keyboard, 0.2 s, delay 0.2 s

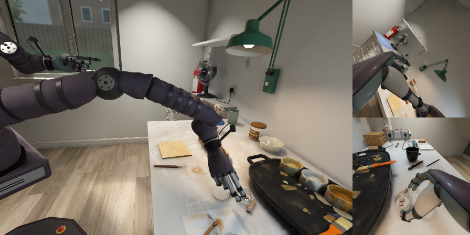R 234 407 436, 57 82 -10, -17 0 -98, 66, tips 15 1 140, 24 82 140, 6 83 140, -9 32 69, -22 32 62. L -384 28 744, 96 -3 -28, -28 0 -96, 82, tips 15 25 137, 15 -109 141, 7 -35 80, -9 -32 70, -23 -31 63. Camera 458, 2 35 94, 100 -4 0

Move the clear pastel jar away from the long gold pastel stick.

R> d4 f3 s1 x1 thumb 0 -4 0 index 0 3 0 middle 0 2 1 ring 0 0 2
